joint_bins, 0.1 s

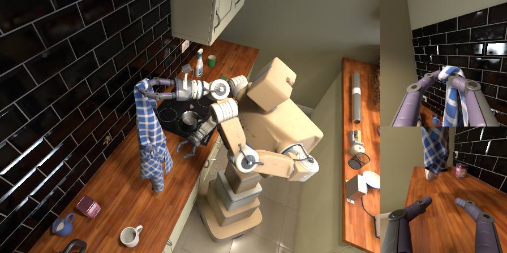R joints -6 36 -45 116 20 -15 111, 412 -149 1066, 87 44 -20, 45 -89 0, 44, tips 0 -31 146, 0 30 147. L joints 106 -12 -30 63 -12 -70 134, 578 0 1745, 97 -21 12, -21 -98 0, 0, tips 0 6 147, 0 -9 148. Torso joints 690. Camera 625 515 2165, -24 -60 -77, -94 34 3

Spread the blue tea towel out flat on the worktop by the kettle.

137 122 126 118 121 133 129 90 128 128 128 128 128 128 128 128 128 128 128 128 128 0 128 128 128 128 128 128 128
